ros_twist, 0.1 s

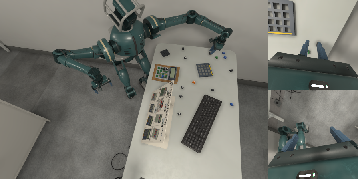R 277 -365 186, 0 0 -100, 0 -100 0, 110. L 395 610 70, -12 -16 -98, -79 61 0, 28. Base. Camera 895 -316 1134, -45 13 -88, 49 87 -12

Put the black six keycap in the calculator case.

right_twist: {linear: {x: 0.000, y: 0.000, z: 0.000}, angular: {x: 0.00, y: 0.00, z: 0.00}}
right_gripper: {position: 0.110}
left_twist: {linear: {x: -0.042, y: 0.081, z: -0.052}, angular: {x: 0.00, y: -0.03, z: 0.09}}
left_gripper: {position: 0.028}
cmd_vel: {linear: {x: 0.000, y: 0.000}, angular: {z: 0.00}}
